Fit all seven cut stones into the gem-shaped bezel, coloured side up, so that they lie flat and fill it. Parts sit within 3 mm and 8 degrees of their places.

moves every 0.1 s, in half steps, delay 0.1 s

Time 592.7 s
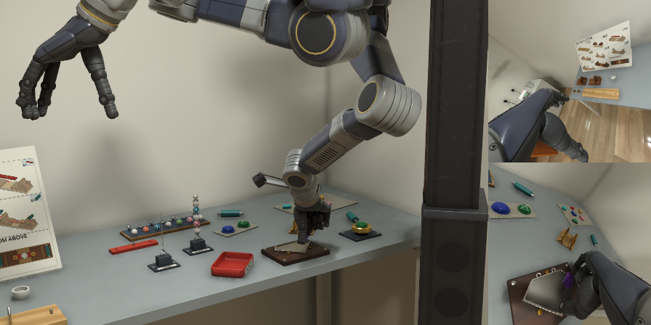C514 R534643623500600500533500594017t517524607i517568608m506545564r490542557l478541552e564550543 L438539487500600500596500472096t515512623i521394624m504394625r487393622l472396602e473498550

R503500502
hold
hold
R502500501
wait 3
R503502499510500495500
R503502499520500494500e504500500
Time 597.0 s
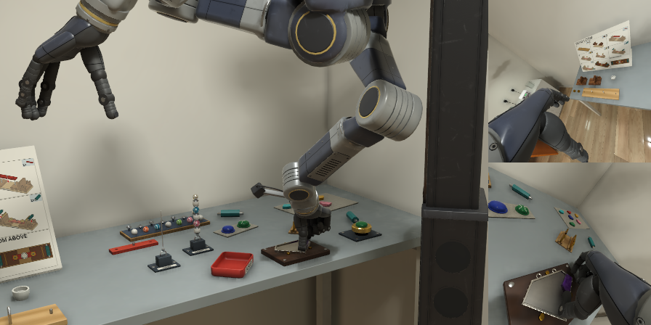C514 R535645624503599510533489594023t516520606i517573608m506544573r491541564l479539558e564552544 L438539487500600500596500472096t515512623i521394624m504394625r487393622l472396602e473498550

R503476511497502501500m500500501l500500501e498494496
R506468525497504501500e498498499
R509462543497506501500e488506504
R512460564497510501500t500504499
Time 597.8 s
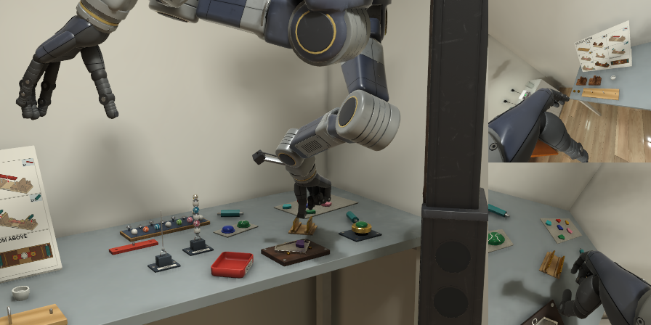C514 R537632645503600506544493589020t517523606i517572607m506544574r491540566l479539559e556557548 L438539488500600500596500472096t515512623i521394624m504394625r487393622l472396602e473498550

R515488601496516502500e500594592
R517498602498516503500e531598613
R514506603499516502500e536586624
R514514603499516502500e537570631
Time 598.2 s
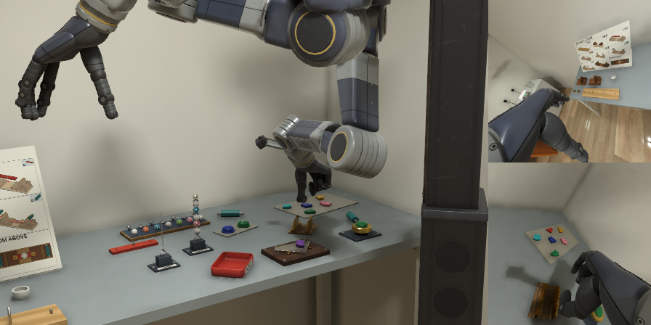C514 R540630668502600504555496583021t517522606i517572607m506544574r491540566l479539559e555576567 L438539487500600500596500472096t515512623i521394624m504394625r487393622l472396602e473498550

R515522594499514502500e535550623
R512528580499512502500e533532607
R511528563499510502500
R508526547498508503500
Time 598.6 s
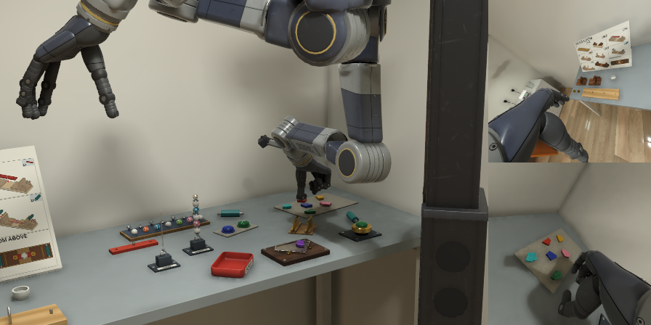C514 R543636687502600502564497577021t517522606i517572607m506544574r491540566l479539559e562588593 L438539488500600500596500472096t515512623i521394624m504394625r487393622l472396602e473498550

R507524530
R505520515499500502500
R501516506499500502500
R500510500
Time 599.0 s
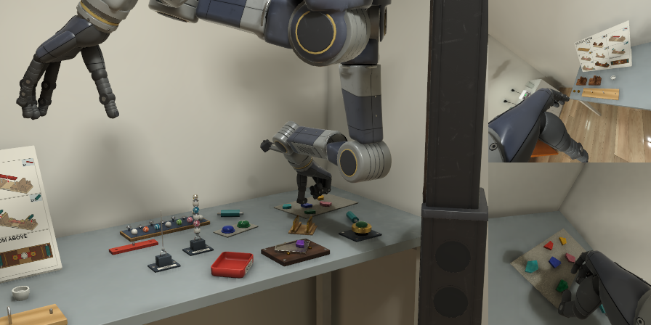C514 R544641693500600500566500575021t517522606i517572607m506544574r491540566l479539559e565589602 L438539488500600500596500472096t515512623i521394624m504394625r487393622l472396602e473498550

R501506498
hold
hold
R503500499
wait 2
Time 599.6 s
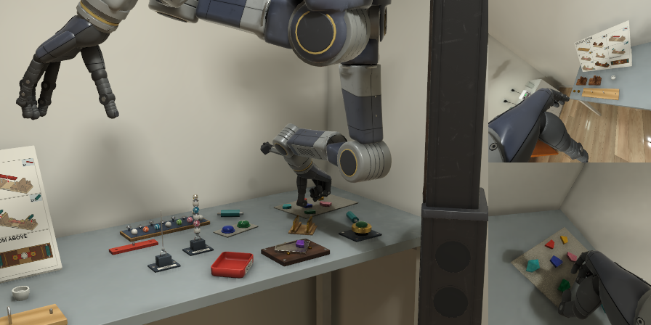C514 R544642693500600500566500575021t517522606i517572607m506544574r491540566l479539559e565589603 L438539488500600500596500472096t515512623i521394624m504394625r487393622l472396602e473498550

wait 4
R499498497
hold
hold
R503500499
hold
hold
hold
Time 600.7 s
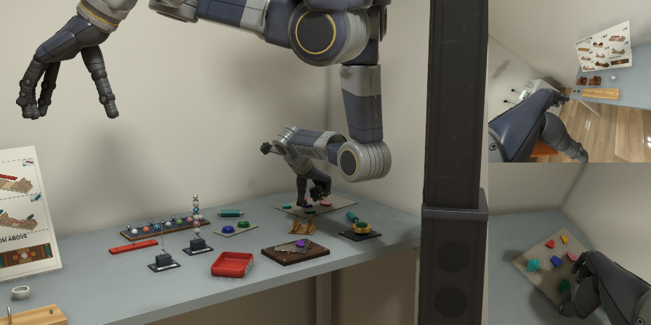C514 R544642693500600500566500575021t517522606i517572607m506544574r491540566l479539559e565589603 L438539488500600500596500472096t515512623i521394624m504394625r487393622l472396602e473498550

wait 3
R501504498
R501510498500498500500
R501520498
R501528498
R500522500
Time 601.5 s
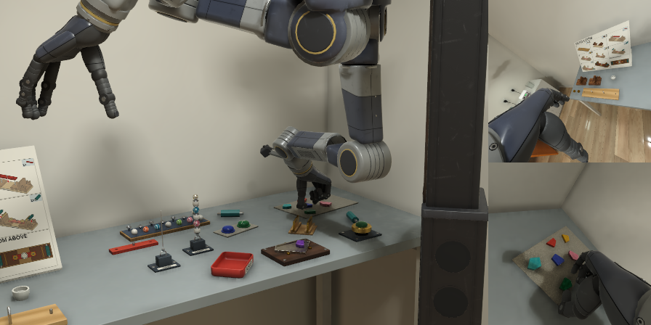C514 R544645692500600500565500576021t517522606i517572607m506544574r491540566l479539559e565589603 L438539487500600500596500472096t515512623i521394624m504394625r487393622l472396602e473498550

R503514499
R503510499
hold
hold
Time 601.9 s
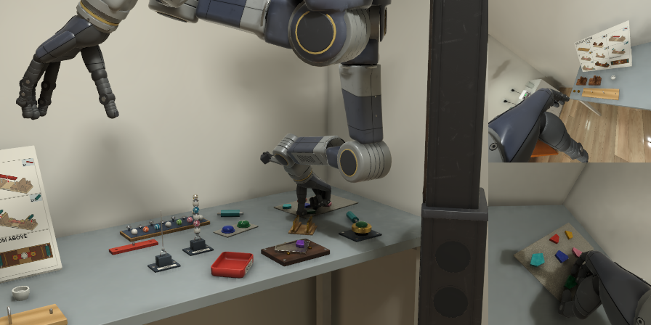C514 R544649693500600500565500576021t517522606i517572607m506544574r491540566l479539559e565589603 L438539488500600500596500472096t515512623i521394624m504394625r487393622l472396602e473498550

R501500498t500504500i500497501
Rt500505500i500496501
Ri500496500
Ri500495500
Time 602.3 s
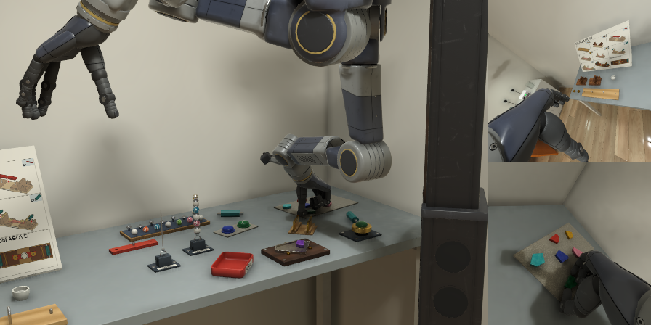C514 R544649693500600500565500576016t517525606i517569608m506544574r491540566l479539559e565589603 L438539487500600500596500472096t515512623i521394624m504394625r487393622l472396602e473498550

Ri501495500
Rt501501500
Rt500498500i500500501
Rt500501499i500499499m500500499r500500498l500500499
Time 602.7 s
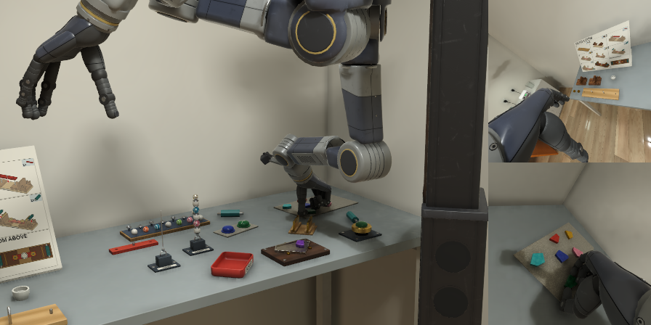C514 R544649693500600500565500576013t517526606i518566608m506544574r491540566l479539559e565589603 L438539487500600500596500472096t515512623i521394624m504394625r487393622l472396602e473498550

Rt500502499i500498499m500500497r500500497l501500497
R503498499t500504499i500496499
R502492501m500500497r499500497
R502488501t500503499m500500497r499500497l500500498
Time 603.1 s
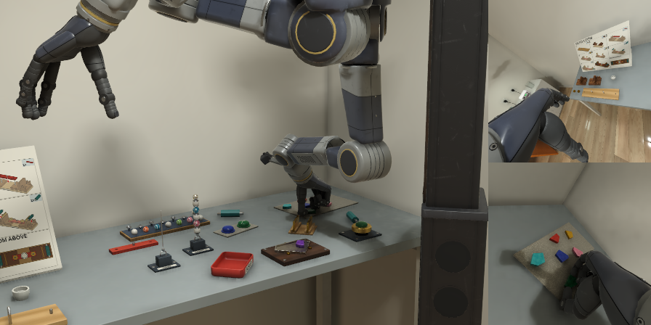C514 R544649692500600500565500576012t517527606i517565607m506544571r491540563l479539557e565589603 L438539488500600500596500472096t515512623i521394624m504394625r487393622l472396602e473498550

R501486498i501496499m500500497l500500498
R501488498m500500497r500500497l500500498
R503492499t500503499i501495498m500500497l500501498
hold
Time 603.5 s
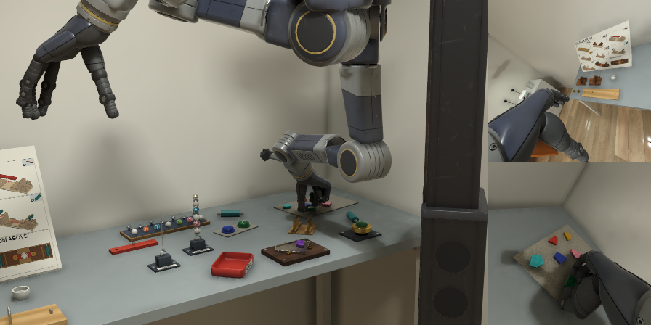C514 R543647693500600500565500576012t517528606i518566608m506544568r490540560l479539554e565589603 L438539487500600500596500472096t515512623i521394624m504394625r487393622l472396602e473498550

Rm500501497r500501498l500501499
hold
Rl500501499
R501498498
R501490498r500501499
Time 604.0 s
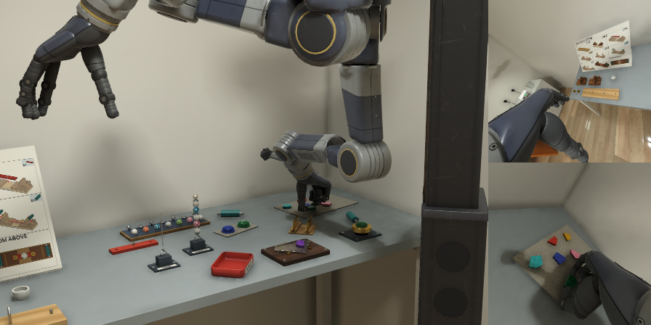C514 R544646693500600500565500576012t517528606i518565608m506545564r490541558l478541553e565589603 L438539488500600500596500472096t515512623i521394624m504394625r487393622l472396602e473498550

R500482496
R500480493500492500500
R499482490500484500500
R498482487500476500500
